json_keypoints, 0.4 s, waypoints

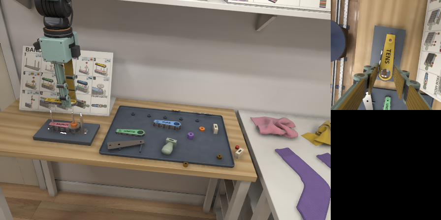R 698 -9 174, 0 -1 -100, 100 0 0, 41. Base. Camera -104 -395 644, 86 1 -52, 6 -100 8
{"arm": {"points": [698.2, -7.8, 293.9, 668.0, -9.1, 173.9, 728.9, -9.1, 174.0]}, "base": [0.0, 0.0, 0.000]}

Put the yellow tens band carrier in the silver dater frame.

{"arm": {"points": [698.3, -6.3, 270.8, 673.4, -6.7, 150.7, 723.9, -6.7, 150.9]}}
